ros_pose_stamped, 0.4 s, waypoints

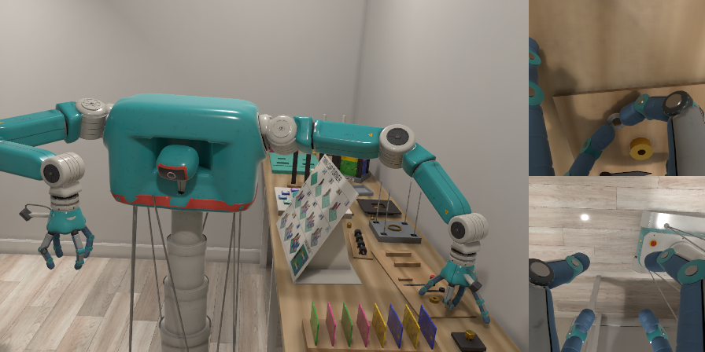R 410 -196 127, 0 0 -100, -78 62 0, 67, tips 0 -40 123, 41 0 123, 0 40 123, -40 0 123. L 310 733 23, -1 0 -100, 75 -66 0, 11, tips 0 12 111, 84 0 118, 0 -12 110, -83 0 118. Base. Camera 1426 270 665, -96 -3 -29, -5 100 6
right_pose: {position: {x: 0.4100, y: -0.1961, z: 0.1271}, orientation: {x: -0.433, y: 0.901, z: 0.001, w: 0.003}}
right_gripper: {position: 0.0667}
right_thumb: {thumb_x: 0.0000, thumb_y: -0.0403, thumb_z: 0.1232}
right_index: {index_x: 0.0408, index_y: 0.0000, index_z: 0.1231}
right_middle: {middle_x: 0.0000, middle_y: 0.0398, middle_z: 0.1226}
right_ring: {ring_x: -0.0401, ring_y: 0.0000, ring_z: 0.1229}
left_pose: {position: {x: 0.3103, y: 0.7334, z: 0.0226}, orientation: {x: -0.910, y: -0.415, z: 0.004, w: 0.001}}
left_gripper: {position: 0.0112}
left_thumb: {thumb_x: 0.0000, thumb_y: 0.0124, thumb_z: 0.1106}
left_index: {index_x: 0.0840, index_y: 0.0000, index_z: 0.1178}
left_middle: {middle_x: 0.0000, middle_y: -0.0122, middle_z: 0.1104}
left_ring: {ring_x: -0.0829, ring_y: 0.0000, ring_z: 0.1182}
base: {forward: 0.0000, left: 0.0000, turn_left: 0.000}

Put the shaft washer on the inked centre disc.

right_pose: {position: {x: 0.4098, y: -0.1960, z: 0.1271}, orientation: {x: -0.433, y: 0.901, z: 0.001, w: 0.003}}
right_gripper: {position: 0.0670}
right_index: {index_x: 0.0402, index_y: 0.0000, index_z: 0.1234}
right_middle: {middle_x: 0.0000, middle_y: 0.0402, middle_z: 0.1226}
right_ring: {ring_x: -0.0397, ring_y: 0.0000, ring_z: 0.1229}
left_pose: {position: {x: 0.3098, y: 0.7329, z: 0.0313}, orientation: {x: -0.910, y: -0.415, z: 0.004, w: 0.000}}
left_gripper: {position: 0.0000}
left_thumb: {thumb_x: 0.0000, thumb_y: 0.0095, thumb_z: 0.1087}
left_index: {index_x: 0.0797, index_y: 0.0000, index_z: 0.1201}
left_middle: {middle_x: 0.0000, middle_y: -0.0076, middle_z: 0.1076}
left_ring: {ring_x: -0.0789, ring_y: 0.0000, ring_z: 0.1202}
